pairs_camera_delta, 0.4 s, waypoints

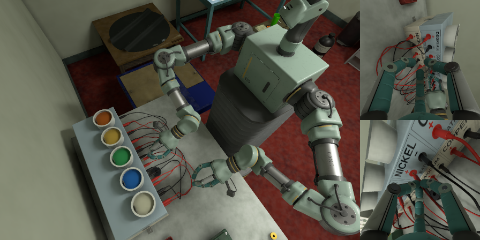R -129 156 884, -73 64 25, 44 16 88, 2, tips 0 -8 145, 9 4 146, -9 3 146. L 66 247 789, -81 48 33, -32 10 -94, 20, tips 0 18 147, 15 -9 146, -16 -9 147. Base. Camera 1788, 2 -48 -88

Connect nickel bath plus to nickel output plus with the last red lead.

R: position x=-5 y=+2 z=-2 rotation rx=-2.0 ry=-3.0 rz=+1.6 grip=-2 thumb thumb_x=+0 thumb_y=+2 thumb_z=-1 index index_x=-6 index_y=-2 index_z=-3 middle middle_x=+5 middle_y=-1 middle_z=-2 | L: position x=+0 y=+0 z=+0 grip=+1 index index_x=+0 index_y=+0 index_z=+0 middle middle_x=+0 middle_y=+0 middle_z=+0 | base forward=+0 left=+0 turn_left=+0.0
